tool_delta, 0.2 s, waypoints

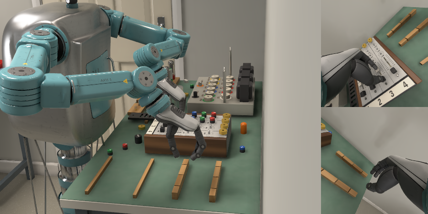R 35 510 988, 0 100 0, 97 1 -23, 30, tips 15 24 124, 24 69 126, 6 69 125. L 5 544 1311, -15 99 2, -96 -15 22, 14, tips 15 -25 124, 16 -64 125, 7 -44 74. Base. Camera 643, -2 36 93, 100 6 0

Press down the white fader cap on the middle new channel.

R500501500t500500500i500501500m500500500 L498503496497498499510t500500500i497480503m500501500 B500500500
